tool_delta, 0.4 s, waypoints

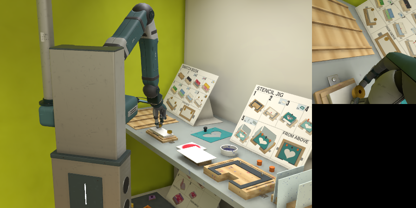R 20 642 1884, 0 100 0, 49 0 87, 14, tips 14 26 124, 16 64 125, 6 45 70. Base. Camera 683, 0 27 96, 100 0 0

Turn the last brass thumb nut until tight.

R500500500500500500494t483505500i515495500m500500500 B500500500
